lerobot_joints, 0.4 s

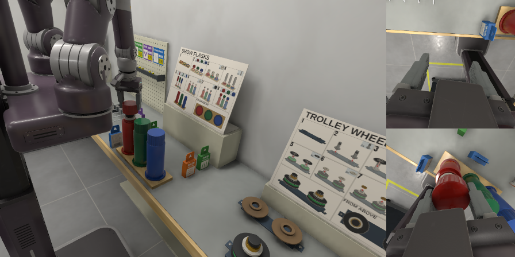R joints -44 28 8 130 1 7 -1, 292 40 247, 9 9 -99, 70 -72 0, 62. L joints 27 -6 38 133 0 16 -35, 237 281 271, -1 -1 -100, -12 -99 1, 78. Torso joints 851. Base. Camera -92 -739 598, 62 63 -46, 74 -66 10
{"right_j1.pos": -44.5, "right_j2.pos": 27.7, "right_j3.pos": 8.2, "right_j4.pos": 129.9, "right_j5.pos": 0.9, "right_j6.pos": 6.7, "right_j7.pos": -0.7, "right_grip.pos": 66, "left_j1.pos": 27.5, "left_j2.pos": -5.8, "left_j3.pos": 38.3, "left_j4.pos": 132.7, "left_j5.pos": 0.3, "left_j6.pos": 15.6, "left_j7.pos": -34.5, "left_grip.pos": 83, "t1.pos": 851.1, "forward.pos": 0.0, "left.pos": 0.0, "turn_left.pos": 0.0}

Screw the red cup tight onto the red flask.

{"right_j1.pos": -44.9, "right_j2.pos": 29.0, "right_j3.pos": 8.6, "right_j4.pos": 129.1, "right_j5.pos": 0.9, "right_j6.pos": 5.9, "right_j7.pos": -0.7, "right_grip.pos": 55, "left_j1.pos": 27.5, "left_j2.pos": -5.8, "left_j3.pos": 38.3, "left_j4.pos": 132.7, "left_j5.pos": 0.3, "left_j6.pos": 15.6, "left_j7.pos": -34.6, "left_grip.pos": 83, "t1.pos": 851.1, "forward.pos": 0.0, "left.pos": 0.0, "turn_left.pos": 0.0}
